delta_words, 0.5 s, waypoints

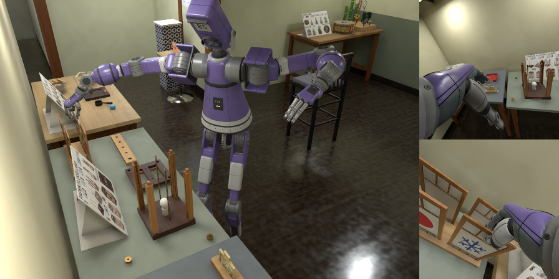R -766 859 1719, -1 100 0, -88 -1 -48, 2, tips 15 38 124, 24 55 126, 6 55 125, -10 40 64. L 315 605 1207, -42 91 -2, 53 26 81, 96, tips 15 12 123, 21 -106 124, 4 -106 125, -13 -107 122. Base. Camera 1095, -1 51 86, 100 2 0

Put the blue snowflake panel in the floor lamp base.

R up 13 close 2t501510497i499495499m500496499r500500495 L right 0 B500500500
